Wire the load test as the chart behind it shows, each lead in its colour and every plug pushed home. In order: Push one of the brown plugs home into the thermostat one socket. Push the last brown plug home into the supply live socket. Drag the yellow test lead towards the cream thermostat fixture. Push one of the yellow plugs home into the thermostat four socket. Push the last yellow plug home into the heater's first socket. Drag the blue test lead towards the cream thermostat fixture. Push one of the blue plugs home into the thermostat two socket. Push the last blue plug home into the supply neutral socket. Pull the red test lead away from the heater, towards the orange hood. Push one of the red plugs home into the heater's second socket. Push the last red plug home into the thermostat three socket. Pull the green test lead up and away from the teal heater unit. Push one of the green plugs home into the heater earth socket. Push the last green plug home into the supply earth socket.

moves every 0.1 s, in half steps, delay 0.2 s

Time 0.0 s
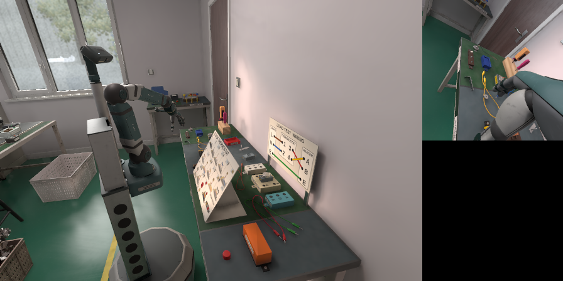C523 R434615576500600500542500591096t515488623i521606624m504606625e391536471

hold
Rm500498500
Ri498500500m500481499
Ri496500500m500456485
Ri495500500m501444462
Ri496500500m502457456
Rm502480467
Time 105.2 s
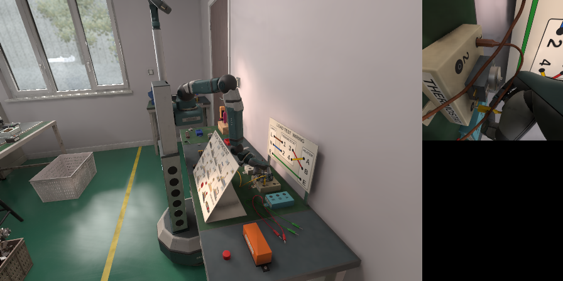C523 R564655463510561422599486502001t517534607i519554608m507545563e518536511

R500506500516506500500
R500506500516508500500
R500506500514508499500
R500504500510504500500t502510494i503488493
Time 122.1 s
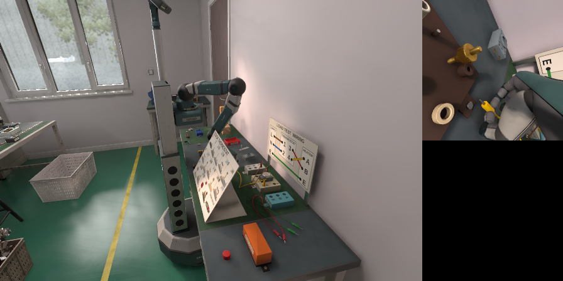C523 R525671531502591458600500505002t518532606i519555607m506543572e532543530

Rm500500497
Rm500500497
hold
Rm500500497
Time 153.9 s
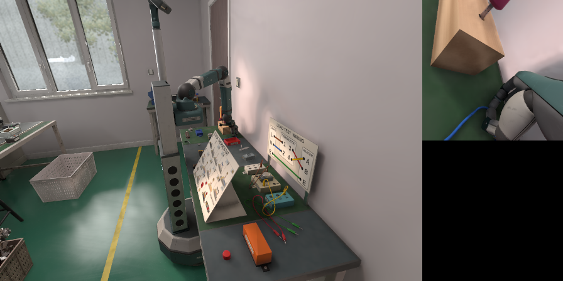C523 R545672657515599491553500585000t518538605i520551606m507545563e515532626

hold
R497496495
R496486493
R497474495
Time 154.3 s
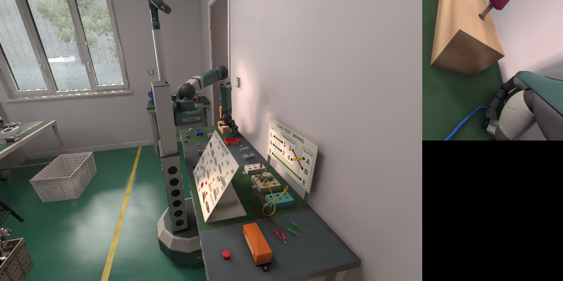C523 R545671657515599491553500585000t518538606i520551607m507545563e515532626

R492464494t500504498i500496498
R486456491499500502500t500502499i500498499m500500501
R478448487497500505500m500500502
R469434481496500507500m500500503
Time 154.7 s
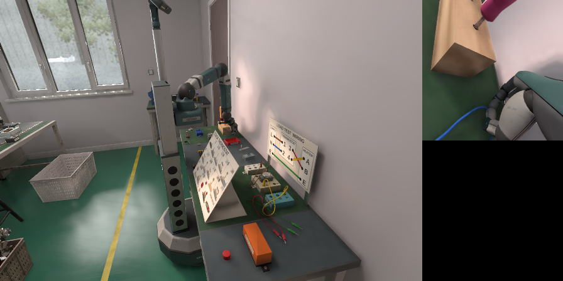C523 R543665656514599491553500585000t518538606i519551607m507545563e514527625

R460420477496502509500t500503499
R455412474496502509500
R452408472494502512500i500497499
R446402470493502512500t500504498i501496498
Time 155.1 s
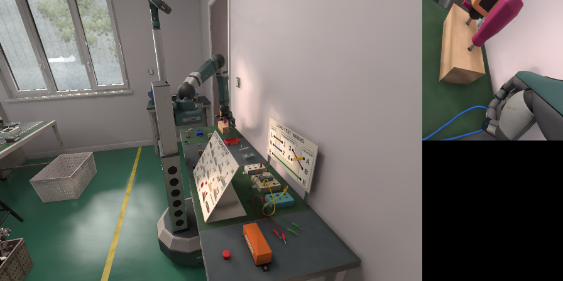C523 R536650652509599488554505584000t518538606i519551607m507545565e508512621

R443398468493504514500m500500499
R443396468495506514500t500506497i501495497m500500498
R448394471494506512500i501494497
R455392475496506511500m500500498
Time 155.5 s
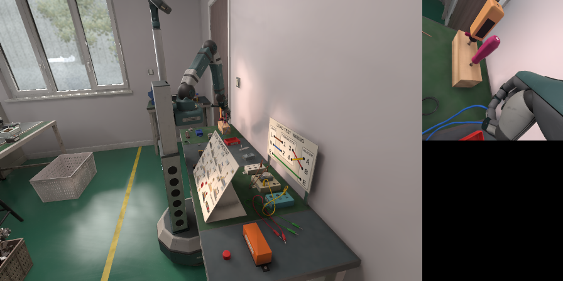C523 R524629645501599484555513583000t518538607i520550607m507545565e495491610

R462392478498508509500
R474392477500510508500t500507496i501494496
R488394474501514506500
R504408462503522505500
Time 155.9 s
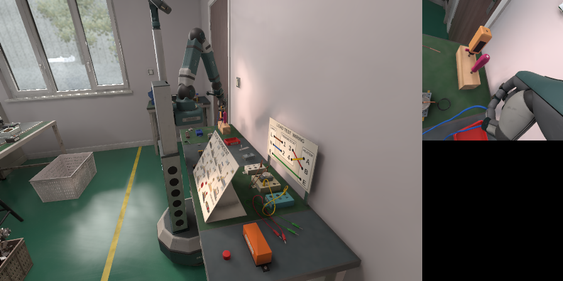C523 R514606639493598483558517580000t518538607i520550608m507545563e477475591

R518422453505528505500
R529434446505532505500
R535442440505534503500
R547452428505542503500
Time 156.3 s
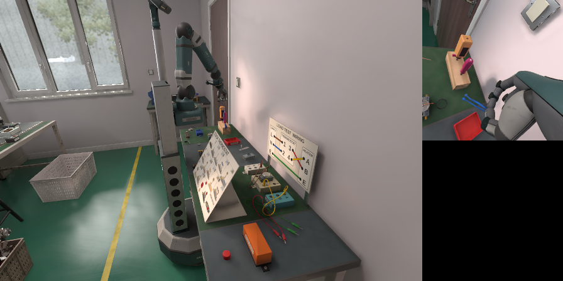C523 R515587631488599488570517569000t519537607i522550608m507545563e461469572

R554460414505548505500
R561476400505554505500
R562488389505556505500
R559496384505558505500
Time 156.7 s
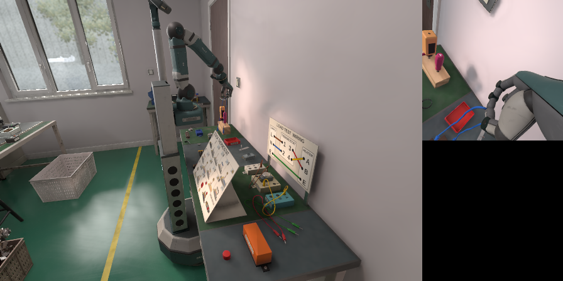C523 R524578616482598498588517544000t519537607i522550608m507545563e450470563

R552500379505560505500
R545502375505560505500
R536504371505560505500
R525506369505562505500
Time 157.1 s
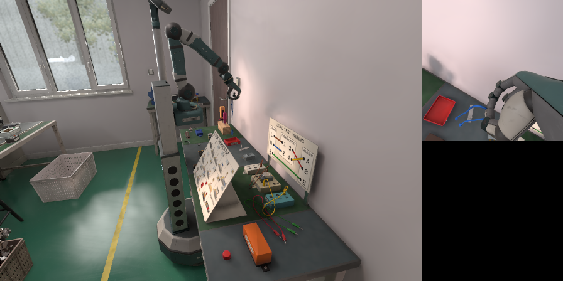C523 R534577594480597511598520504000t519537607i522550608m507545563e447470565

R514508367508562506500
R507512369508562506500
R501516372506558507500
R495526388506550509500
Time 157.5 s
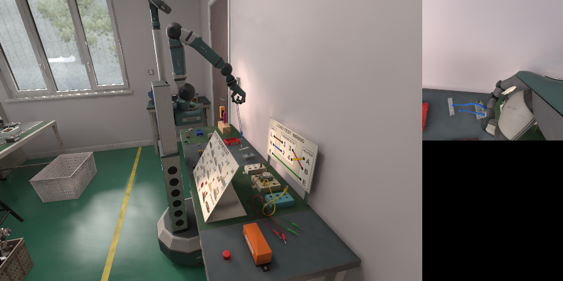C523 R538578573482596523591525467000t519537607i522550608m507545563e448470568

R490536404507544511500
R489538416506538509500
R489536425506532509500
R490536439504526507500
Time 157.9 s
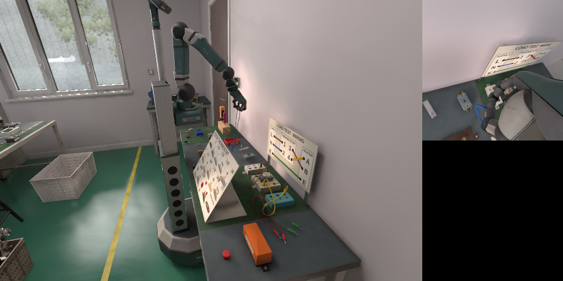C523 R537584550487592536568534436000t519537607i522550608m507545563e456469568

R491536453504520507500
R493534469503512505500
R496532484501504506500t499506497i498495497
R496526493501500504500t499505498i498497498
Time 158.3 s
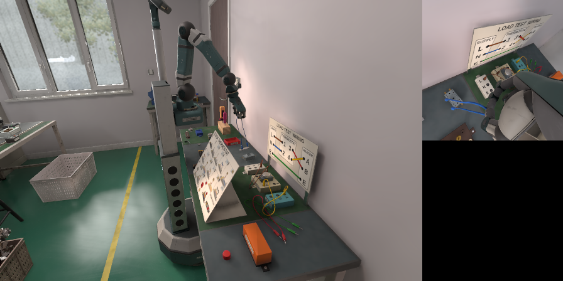C523 R535592540489590542554541426000t519537607i522550608m507545563e465470564

R497520497501500504500t499504498m500500502
R498512499
R500504498m500500503
hold
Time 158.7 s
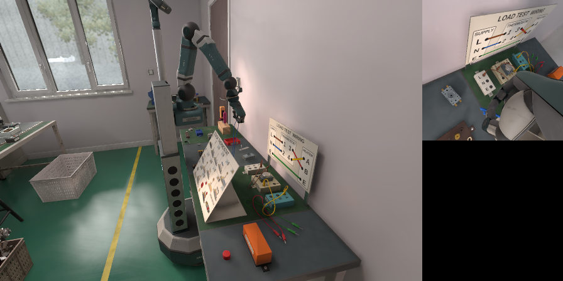C523 R535597538487589543552543426000t518538607i519550608m507545563e471471560

hold
Rm500500501
hold
hold
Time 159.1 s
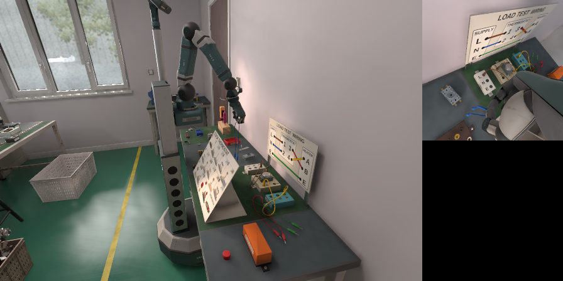C523 R534597538487589543552543426000t518538607i519550608m507545566e472471560

hold
hold
hold
hold
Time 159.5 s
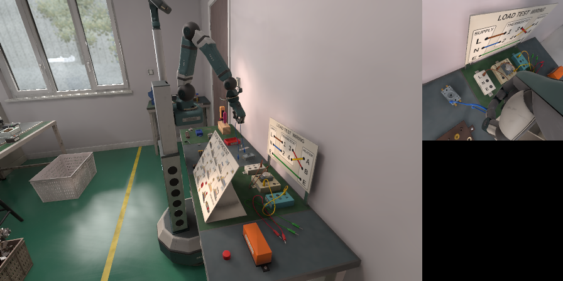C523 R534597538487589543552543426000t518538607i519550608m507544566e472471560

hold
hold
hold
hold
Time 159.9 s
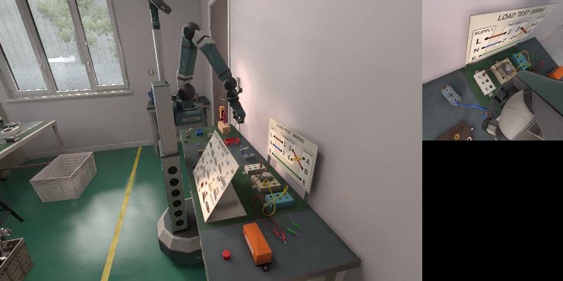C523 R534597538487589543552543426000t518538607i519550608m507544566e472471560

hold
hold
hold
hold
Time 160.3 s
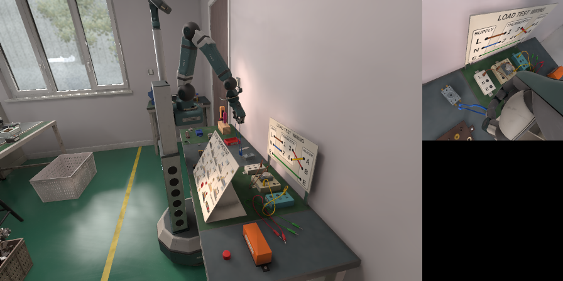C523 R534597538487589543552543426000t518538607i519550608m507544566e472471560

hold
hold
hold
hold
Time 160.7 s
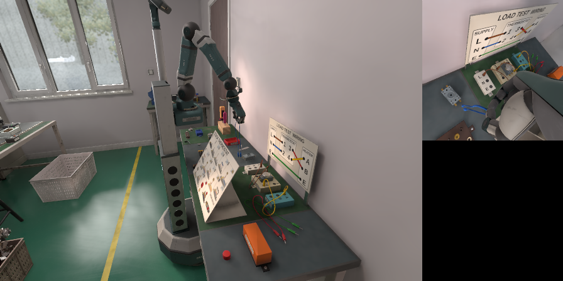C523 R534597538487589543552543426000t518538607i519550608m507544566e472471560

hold
hold
hold
hold
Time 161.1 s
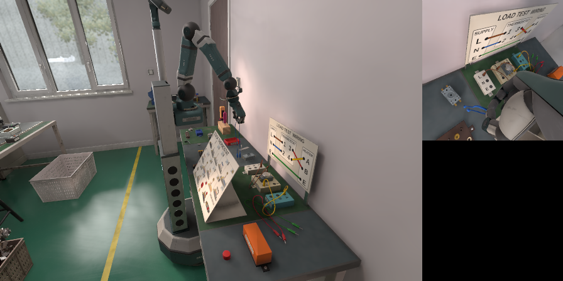C523 R534597538487589543552543426000t518538607i519550608m507544566e472471560

hold
hold
hold
hold
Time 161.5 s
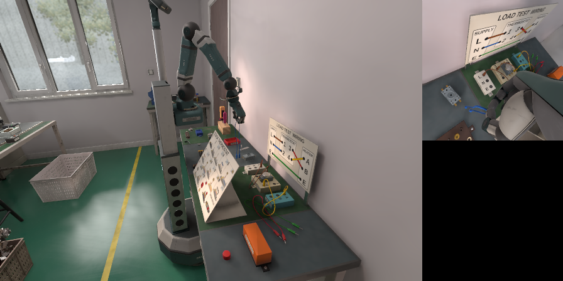C523 R534597538487589543552543426000t518538607i519550608m507544566e472471560

hold
hold
hold
hold
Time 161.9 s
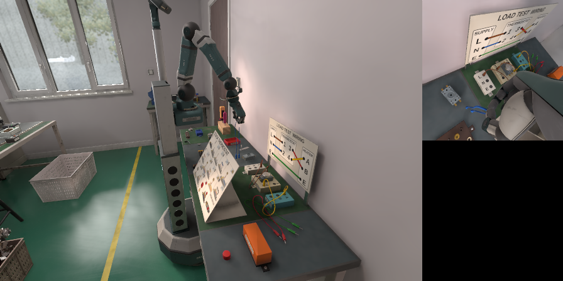C523 R534597538487589543552543426000t518538607i519550608m507544566e472471560

hold
hold
hold
hold
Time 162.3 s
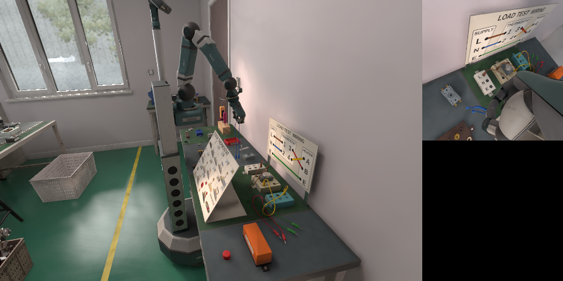C523 R534597538487589543552543426000t518538607i519550608m507544566e472471560

hold
hold
hold
hold
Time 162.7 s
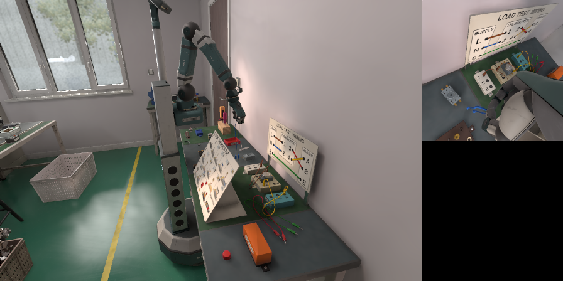C523 R534597538487589543552543426000t518538607i519550608m507544566e472471560

hold
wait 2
R499500504
R500502508500498500500
R500504510
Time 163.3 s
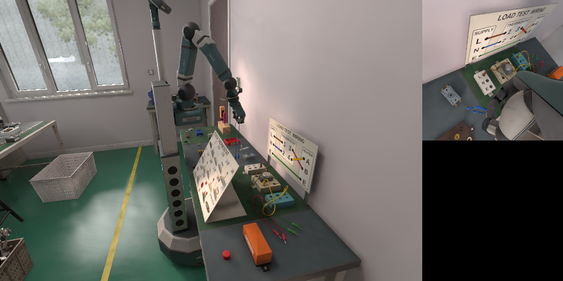C523 R534597538487589543552543426000t518538607i519550608m507544566e472471560

R500504510500496500500
R500506510
R499508513500496500500
R499512513
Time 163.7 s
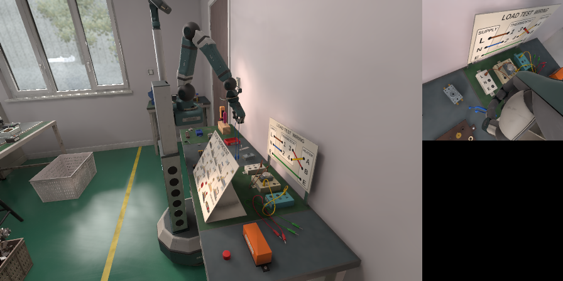C523 R534598540486589542554543428000t518538607i519550608m507544566e472471560

R500514510500498500500
R501516506500498500500
R500516502500498498500
R501518494
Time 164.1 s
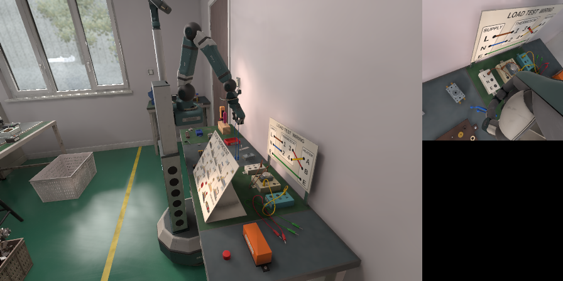C523 R534601543485589542555543429000t518538607i519550608m507544566e474471560

R501520487498500499500
R505524476
R505526470496498499500
R505526460495496497500
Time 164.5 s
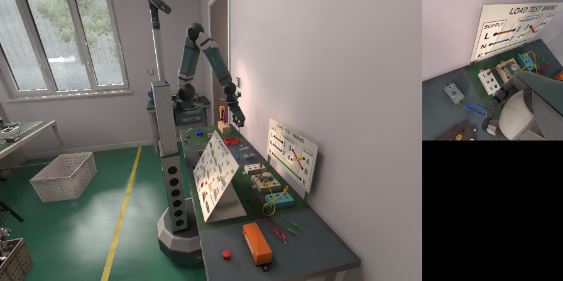C523 R535605541485590541556542429000t518538607i519550608m507544566e478472558

R505526452493494497500
R506528445491492498500
R505532443491490498500
R506534437489486498500t501505497i501496497
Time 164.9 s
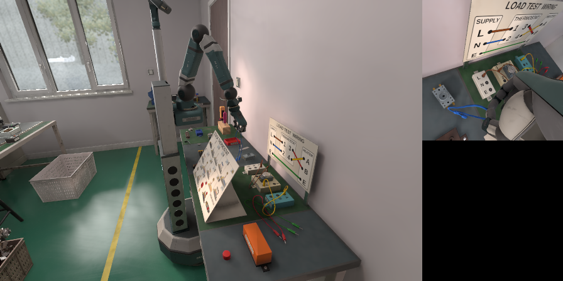C523 R536610533485591538559539429000t518538607i519550608m507544566e484475553

R507538433487482499500m500500499
R506542431486478501500t501506497i501495497m500500498
R506546431486476501500m500500497
R505548431484474502500t500507496i500494496
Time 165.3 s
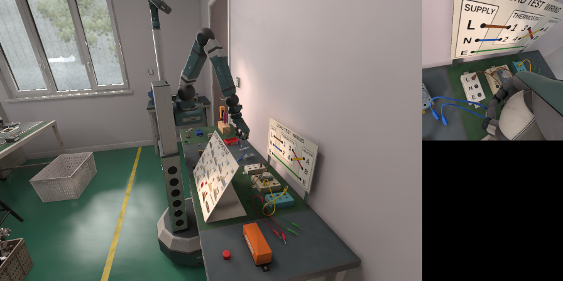C523 R537619518482594528567533433000t518538607i520550608m507544566e492480544

R505552433484472504500
R505554433484470504500
R505556435485470506500m500501499
R505556441485470506500
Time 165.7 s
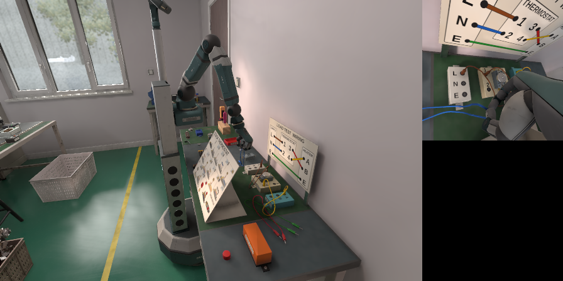C523 R539628505476596515577528443000t518538607i519550608m507544564e499489533

R504554446485470506500
R503552450485470508500
R503550452487472507500
R504548456489474507500
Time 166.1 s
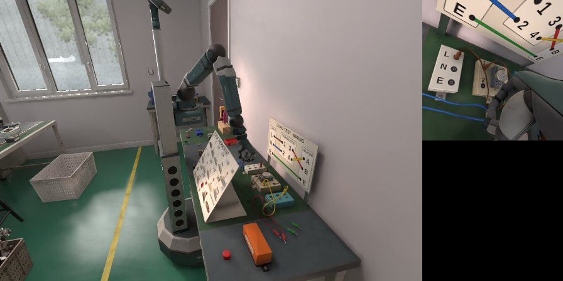C523 R540642490469595496588527461000t518538607i519550608m507545563e505500523

R505544460489478507500
R503536469491482504500
R503528477493484504500
R502522483495488503500t500505497i501495497
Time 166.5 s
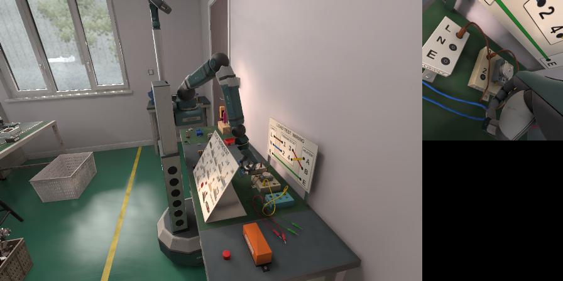C523 R540652481466592483592530475000t518538607i519550608m507545563e508510516

R501518485497490503500t500504498i500497498m500499501
R501514487497492503500m500499502
R500512490499494502500m500499503
R501508494499496502500i501497498
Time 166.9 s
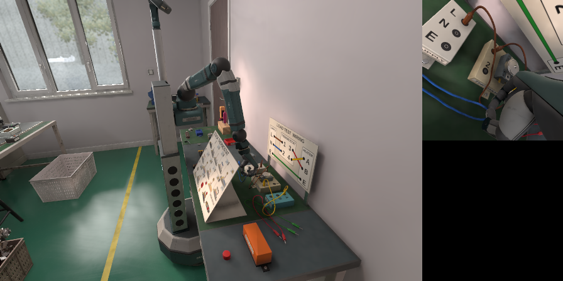C523 R541656477465591477593531482000t518538607i519550608m507545563e510516513

Rm500500502
hold
hold
hold
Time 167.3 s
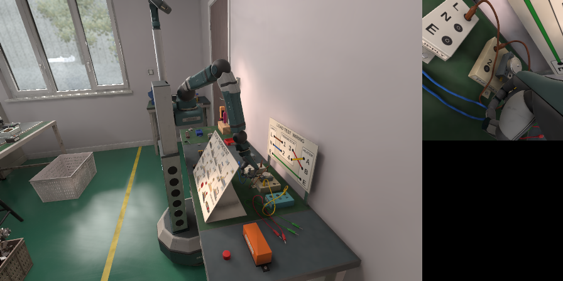C523 R541658475465590475593532485000t518538607i520550608m507544566e510518512

hold
Rt500502498i500498498m500500501
Rt500497499i499506499m499499504
Rt500492500i498513500m499499507
Rt500490500i498516500m500499507
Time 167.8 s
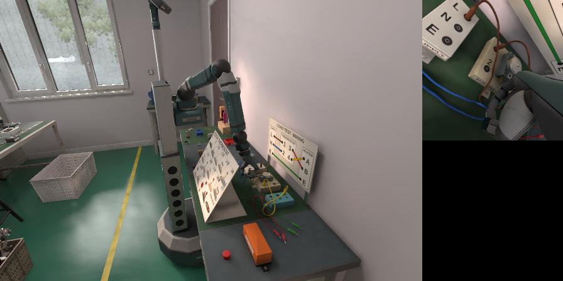C523 R541658476465590475593532485000t518538607i520550608m507544567e510518512

Ri498511501
hold
hold
hold
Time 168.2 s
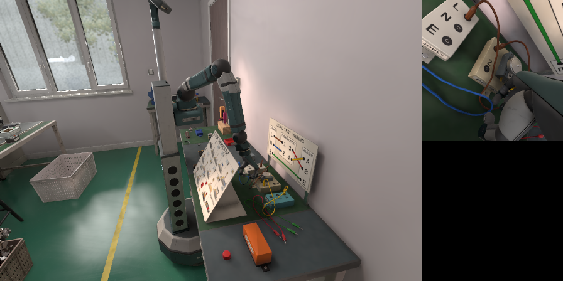C523 R541658476465590475593532485011t518529606i517566608m507543574e510518512

hold
hold
Rt499499500
hold
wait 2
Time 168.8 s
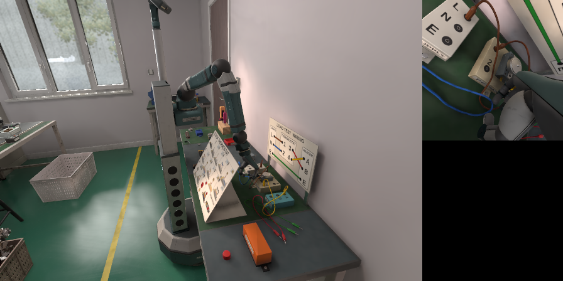C523 R541658476465590475593532485012t517527606i517566608m507543574e510518512

R500480502t500501500i500498499
R503458503t501503499i501496498m500500498
R504438509500498498500t500501500i500499500m500501500
R501434522t500503499i500498499m500500499
R494454555499494496500t500500501i500500501m499500501
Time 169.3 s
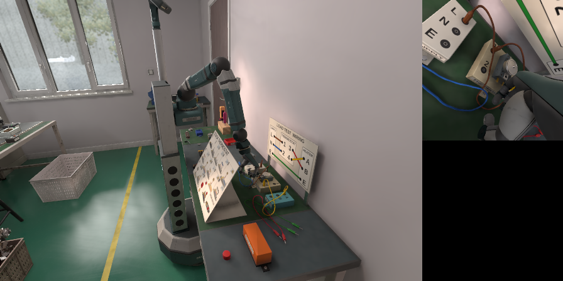C523 R541653476465590475593532485011t517528606i518565607m507543574e509514514

R487484587497492495500t500502499i500497499m500500499
R483506603496490493500t500500501i500499500m500500501
R481520605496488491500i500501500
R481532593495488489500i500502501
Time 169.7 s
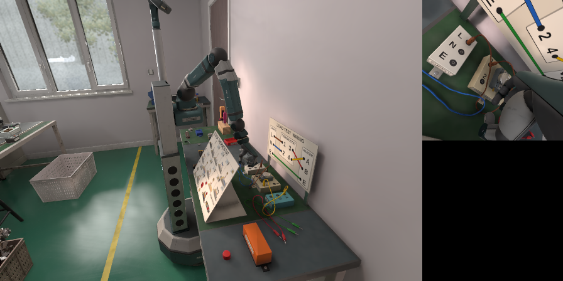C523 R540644487469591472595529488008t517530606i518563607m506543574e507504521

R481544576493490489500
R480552562493492487500
R479554552492492485500
R483548541493494487500
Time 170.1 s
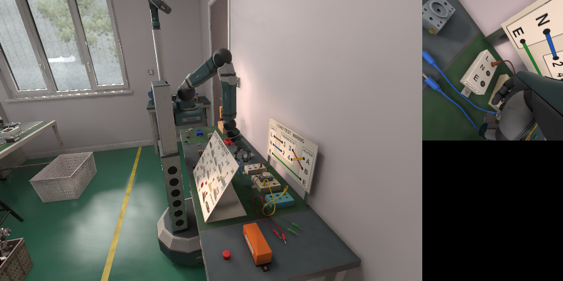C523 R536650506478592466598521495008t517530607i518564608m507543574e514507526

R487536532494494491500
R494520518
hold
hold
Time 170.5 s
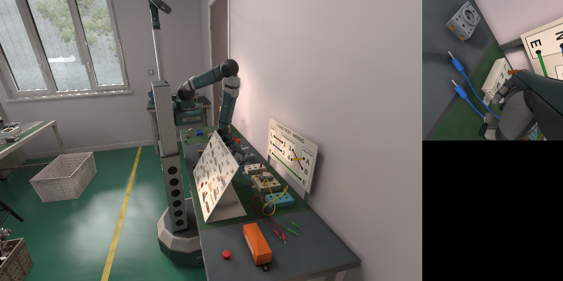C523 R533660515488591460599513499009t517530607i518564608m507543574e522520525

hold
R500508510496498493500
R499516523493494487500
R499524529491492486500
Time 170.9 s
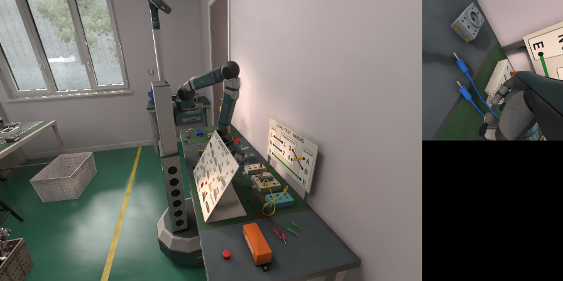C523 R533661516489591460599511499009t517530607i518564608m507543574e523521525

R499528529491492486500
R499528521493494489500
R499526513
R499524506500498498500
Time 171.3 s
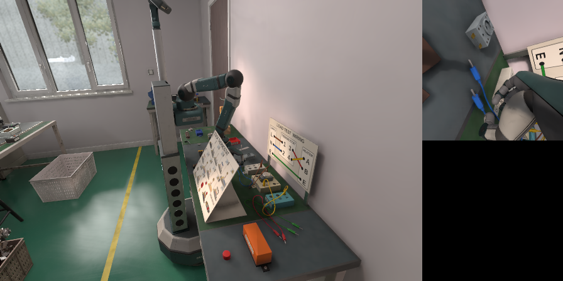C523 R533666521501589454600502504009t517530607i518564608m507543574e528532527

R499520504
R500512502
hold
hold
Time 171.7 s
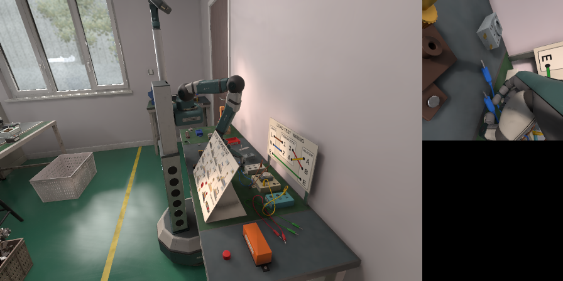C523 R533671522503588453600500505009t517530606i518564607m507543574e530540527

hold
Rt501505500i500496501
hold
hold
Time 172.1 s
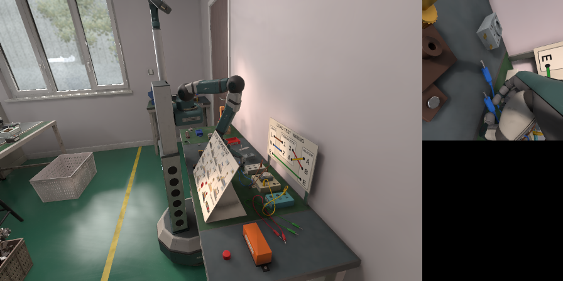C523 R533671522503588453600500505008t517530606i518564607m507543574e530540527

Ri501495500
Ri501495500
Rt500497500
Rt500496500i501495500
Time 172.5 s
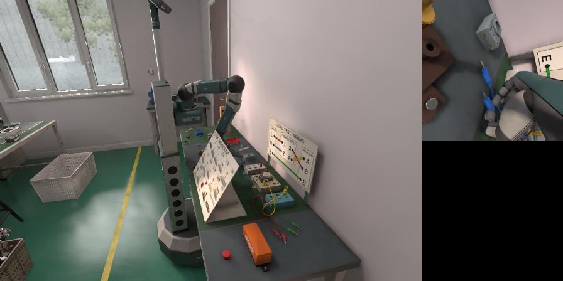C523 R534671522503588453600500505002t518535606i518561608m507543574e530540527

hold
Ri500495500
Ri500495500
Ri500495500
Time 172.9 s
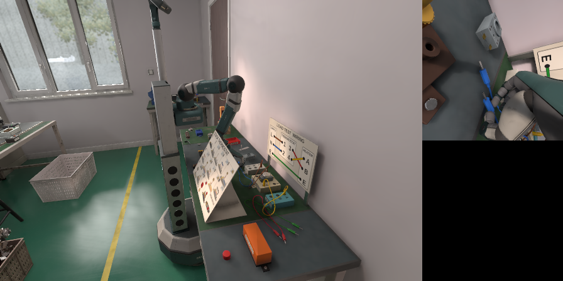C523 R534671522503588453600500505004t518532606i519558608m507543574e530540527

hold
Rt500502500i500499500
Rt500504499i500497499m500500498
Rt501505498i501496498m500500497
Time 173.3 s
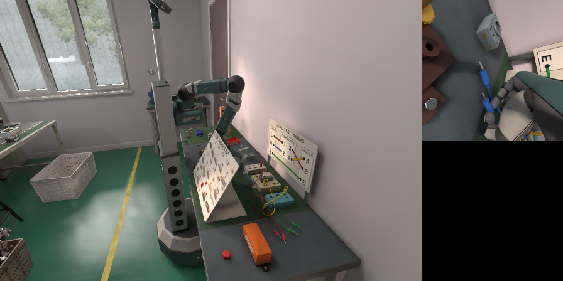C523 R534671522503588453600500505003t518531606i519555608m507543574e530540527

Rm500500497
Rt500504498m500500497
Rm500500497
Rt500503499i501495498m500500497
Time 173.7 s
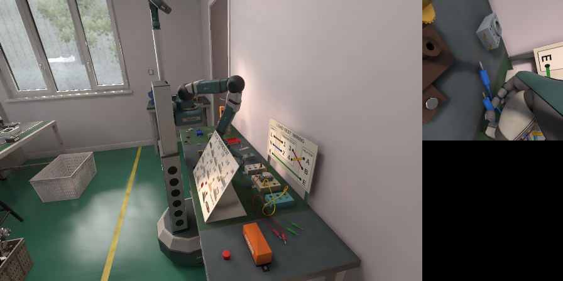C523 R533671522503588453600500505000t518534606i519555607m507543571e530540527

Rm500500497
hold
Rm500500497
hold
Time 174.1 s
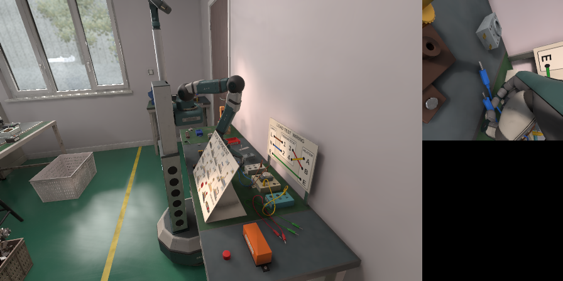C523 R533671522503588453600500505000t518535606i519555607m507543568e530540527

Rm500500497
hold
hold
Rm500501498
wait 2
R495500503506506501500
R493496506516516498500
